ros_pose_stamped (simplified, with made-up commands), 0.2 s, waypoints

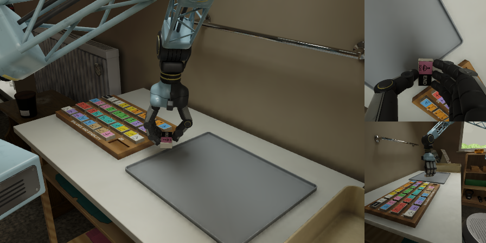R 659 -53 843, -3 6 -100, -53 85 6, 31, tips 0 -27 175, 30 26 178, 0 26 178, -30 27 178. Camera -145 -607 1365, 76 47 -44, 53 -85 1
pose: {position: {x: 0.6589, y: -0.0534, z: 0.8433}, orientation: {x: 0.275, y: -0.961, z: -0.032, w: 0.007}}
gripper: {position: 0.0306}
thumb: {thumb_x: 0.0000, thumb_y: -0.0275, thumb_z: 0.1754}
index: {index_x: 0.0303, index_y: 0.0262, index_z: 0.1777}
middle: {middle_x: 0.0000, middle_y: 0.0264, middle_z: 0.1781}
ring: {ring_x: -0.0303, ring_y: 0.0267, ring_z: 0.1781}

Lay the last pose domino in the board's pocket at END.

pose: {position: {x: 0.6510, y: -0.0316, z: 0.8433}, orientation: {x: 0.108, y: -0.993, z: -0.043, w: -0.004}}
gripper: {position: 0.0156}
thumb: {thumb_x: 0.0000, thumb_y: -0.0135, thumb_z: 0.1714}
index: {index_x: 0.0303, index_y: 0.0192, index_z: 0.1757}
middle: {middle_x: 0.0000, middle_y: 0.0178, middle_z: 0.1760}
ring: {ring_x: -0.0303, ring_y: 0.0197, ring_z: 0.1761}
